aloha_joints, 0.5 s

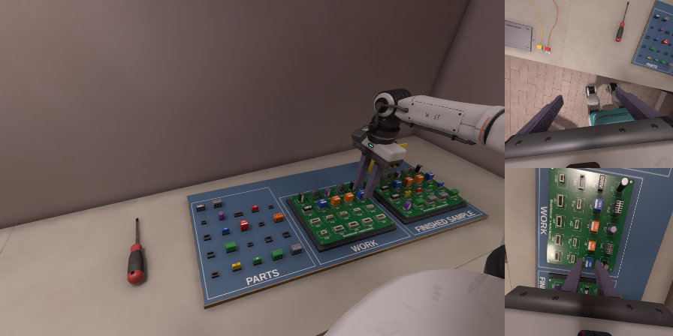R joints 75 94 -82 74 -87 82 95, 325 -671 69, 1 0 -100, 91 -41 1, 30. L joints 150 30 -110 97 141 -98 61, 350 129 396, 0 0 -100, 0 -100 0, 128. Torso joints 357. Base. Head -42 34. Camera 135 -60 524, 61 -56 -57, -68 -74 0
[2.614, 0.529, -1.927, 1.696, 2.460, -1.709, 1.063, 1.00, 1.303, 1.638, -1.440, 1.297, -1.517, 1.438, 1.653, 0.23, 0.357, 0.000, 0.000, 0.000, -0.741, 0.601]

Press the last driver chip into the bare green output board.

[2.614, 0.529, -1.928, 1.695, 2.460, -1.709, 1.062, 1.00, 1.326, 1.569, -1.371, 1.388, -1.564, 1.521, 1.814, 0.23, 0.357, 0.000, 0.000, 0.000, -0.740, 0.601]
